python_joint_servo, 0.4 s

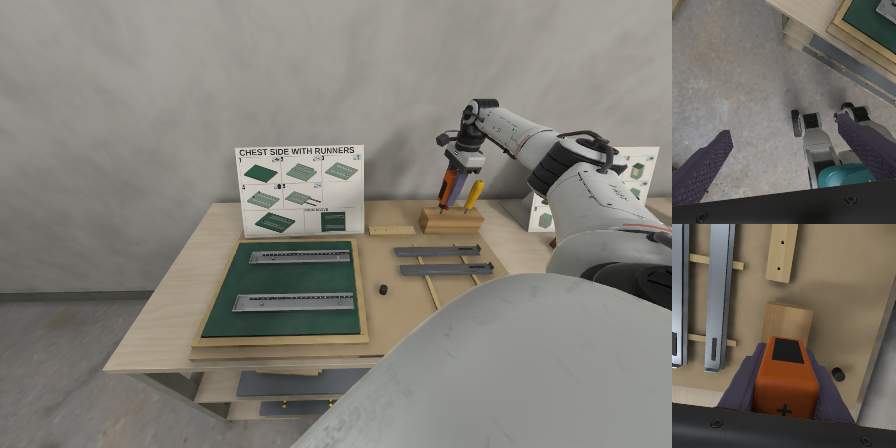R joints 77 74 -71 40 -97 92 -88, 385 -723 939, 0 1 -100, 80 -60 0, 42. L joints 120 58 -84 119 -59 109 -112, 330 240 1146, 0 0 -100, 0 -100 0, 128. Torso joints 383. Base. Head -39 41. Camera 136 -53 1359, 59 -47 -66, -63 -78 0
right.servo_j([1.351, 1.295, -1.237, 0.691, -1.697, 1.604, -1.544])
right.gripper.move(0.042)
left.servo_j([2.093, 1.010, -1.461, 2.084, -1.035, 1.894, -1.961])
left.gripper.move(0.128)
torso.move(0.383)
base.move(0.000, 0.000, 0.000)
head.move(-0.676, 0.720)

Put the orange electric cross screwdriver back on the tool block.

right.servo_j([1.354, 1.287, -1.237, 0.674, -1.700, 1.608, -1.553])
right.gripper.move(0.062)
